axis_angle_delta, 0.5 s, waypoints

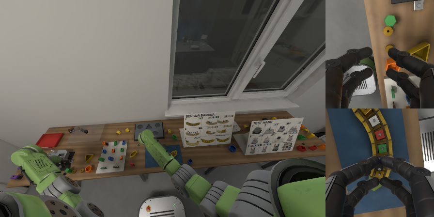R 434 -9 75, -5 -29 -96, -99 17 0, 0, tips 18 -7 146, 18 8 146, -18 7 145, -18 -8 145. L 362 600 146, 0 0 -100, 99 -16 0, 22, tips 18 19 147, 18 -19 147, -18 -19 147, -18 19 147. Base. Camera 113 -4 915, 68 -7 -73, -10 -100 0

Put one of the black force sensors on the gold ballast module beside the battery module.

right position: 0.6 1.7 -1.4; rotation: 0.92 -0.23 -0.30 25.1; gripper: 2.3; thumb: 0.0 -1.3 0.1; index: 0.0 1.2 0.1; middle: 0.0 1.2 0.1; ring: 0.0 -1.1 0.1
left thumb: 0.0 0.0 0.0; index: 0.0 0.0 0.0; middle: 0.0 0.0 0.0; ring: 0.0 0.0 0.0
base: 0.0 0.0 0.0
